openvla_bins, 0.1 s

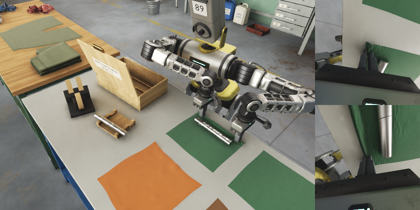R 220 43 1120, 0 76 65, -75 43 -50, 2. L 353 145 1002, 0 76 65, -75 43 -50, 6. Base. Camera 780, 0 -76 -66

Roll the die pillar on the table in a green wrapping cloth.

128 128 128 128 128 128 11 128 128 128 128 128 128 11 128 128 128
